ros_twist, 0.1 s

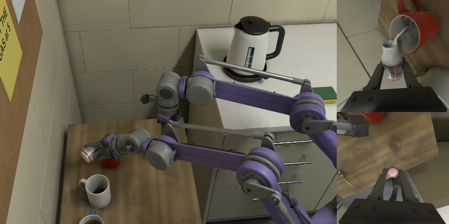R 541 89 161, 0 0 -100, 20 -98 0, 33. L 728 284 110, 75 22 -62, -64 3 -76, 41. Camera 22 770 1201, 41 -54 -73, -78 -63 3

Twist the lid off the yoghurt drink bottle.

right_twist: {linear: {x: 0.000, y: 0.000, z: 0.000}, angular: {x: 0.00, y: 0.00, z: 0.00}}
right_gripper: {position: 0.027}
left_twist: {linear: {x: 0.000, y: 0.000, z: 0.000}, angular: {x: 0.00, y: 0.00, z: 0.00}}
left_gripper: {position: 0.036}
